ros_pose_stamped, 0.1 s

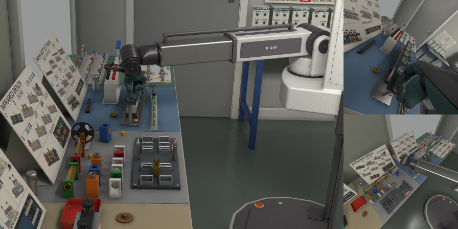R 700 296 116, 2 0 -100, 14 -99 1, 17, tips 8 33 121, 24 65 122, 7 65 121, -8 29 64, -17 31 56. Base. Camera 61 2127 849, 23 -90 -38, -96 -26 3
pose: {position: {x: 0.6998, y: 0.2957, z: 0.1156}, orientation: {x: 0.998, y: 0.070, z: 0.009, w: 0.002}}
gripper: {position: 0.0169}
thumb: {thumb_x: 0.0084, thumb_y: 0.0331, thumb_z: 0.1209}
index: {index_x: 0.0238, index_y: 0.0654, index_z: 0.1221}
middle: {middle_x: 0.0066, middle_y: 0.0646, middle_z: 0.1214}
ring: {ring_x: -0.0080, ring_y: 0.0289, ring_z: 0.0642}
little: {little_x: -0.0167, little_y: 0.0309, little_z: 0.0559}
base: {forward: 0.0000, left: 0.0000, turn_left: 0.000}

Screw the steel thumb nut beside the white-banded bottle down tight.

pose: {position: {x: 0.7011, y: 0.2937, z: 0.1156}, orientation: {x: 1.000, y: 0.013, z: 0.005, w: 0.002}}
gripper: {position: 0.0015}
thumb: {thumb_x: 0.0204, thumb_y: 0.0491, thumb_z: 0.1149}
index: {index_x: 0.0225, index_y: 0.0603, index_z: 0.1217}
middle: {middle_x: 0.0066, middle_y: 0.0633, middle_z: 0.1210}
ring: {ring_x: -0.0083, ring_y: 0.0293, ring_z: 0.0623}
little: {little_x: -0.0161, little_y: 0.0308, little_z: 0.0570}
